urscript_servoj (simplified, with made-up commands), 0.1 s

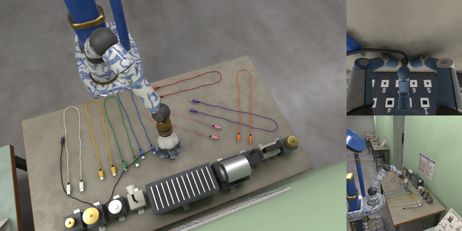R joints -13 31 12 103 -51 23 4, 625 184 8, 55 2 -84, 39 88 27, 28, tips 0 -23 132, 20 12 133, 17 -11 96. Torso joints 402. Base. Camera 863 78 1086, -37 15 -92, 33 94 2
servoj([-0.2313, 0.5439, 0.2162, 1.7904, -0.8901, 0.3958, 0.0748])
rq_move(205)
set_thumb([0.000, -0.023, 0.132])
set_index([0.020, 0.012, 0.133])
set_middle([0.017, -0.011, 0.096])
set_torso([0.402])
set_base([0.000, 0.000, 0.0000])

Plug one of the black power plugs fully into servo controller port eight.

servoj([-0.2316, 0.5461, 0.2159, 1.7883, -0.8906, 0.3965, 0.0747])
rq_move(236)
set_thumb([0.000, -0.008, 0.140])
set_index([0.009, 0.005, 0.136])
set_middle([0.018, -0.011, 0.095])
set_base([0.000, 0.000, -0.0001])
